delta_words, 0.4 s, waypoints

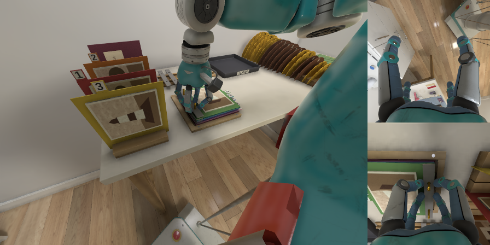R 26 226 293, 1 100 0, -93 1 37, 29, tips 0 -21 123, 21 0 123, 0 22 123, -20 0 123. L -519 -99 -222, 0 100 -1, 71 1 71, 126, tips 0 73 123, 73 0 123, 0 -73 123, -73 0 123. Base. Head -45 46. Camera 247, 0 72 70, 100 0 0

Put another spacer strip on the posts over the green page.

R up 1 open 9t500495500i505500500m500505501r495500500 L right 0 B500500500 E501500
